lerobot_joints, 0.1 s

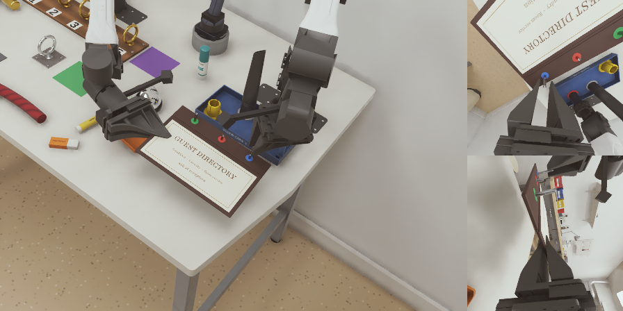R joints 41 45 95 -40 54 85, 418 193 108, 21 97 -13, 3 13 99, 4. L joints -23 2 102 80 84 115, 342 356 130, -2 -12 -99, -67 -74 10, 20. Camera 974 633 884, -59 -29 -75, -58 81 13
{"right_j1.pos": 41.2, "right_j2.pos": 45.2, "right_j3.pos": 94.6, "right_j4.pos": -40.4, "right_j5.pos": 54.0, "right_j6.pos": 84.6, "right_grip.pos": 5, "left_j1.pos": -22.5, "left_j2.pos": 1.6, "left_j3.pos": 101.8, "left_j4.pos": 80.4, "left_j5.pos": 84.4, "left_j6.pos": 115.2, "left_grip.pos": 26}

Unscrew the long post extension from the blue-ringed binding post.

{"right_j1.pos": 41.2, "right_j2.pos": 45.2, "right_j3.pos": 94.6, "right_j4.pos": -39.8, "right_j5.pos": 54.0, "right_j6.pos": 84.0, "right_grip.pos": 0, "left_j1.pos": -22.5, "left_j2.pos": 1.4, "left_j3.pos": 101.8, "left_j4.pos": 80.4, "left_j5.pos": 84.4, "left_j6.pos": 115.2, "left_grip.pos": 26}
